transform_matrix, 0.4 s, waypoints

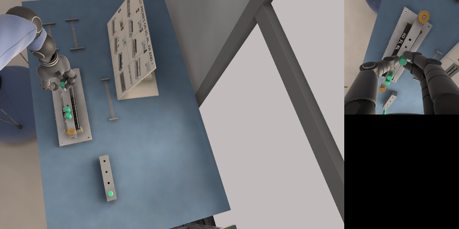R 566 -223 999, 0 0 -100, 73 68 0, 7, tips 0 -16 176, 15 13 178, -15 14 178. Base. Camera 876 -682 2002, 13 36 -93, 99 6 16
matrix: -0.684 0.730 -0.004 0.566 0.730 0.684 0.001 -0.223 0.004 -0.002 -1.000 0.999; gripper: 0.007; thumb: 0.000 -0.016 0.176; index: 0.015 0.013 0.178; middle: -0.015 0.014 0.178
base: 0.000 0.000 0.000

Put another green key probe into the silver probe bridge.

matrix: -0.684 0.730 0.008 0.565 0.730 0.684 -0.004 -0.223 -0.008 0.003 -1.000 0.973; gripper: 0.000; thumb: 0.000 -0.006 0.172; index: 0.015 0.006 0.175; middle: -0.015 0.004 0.174
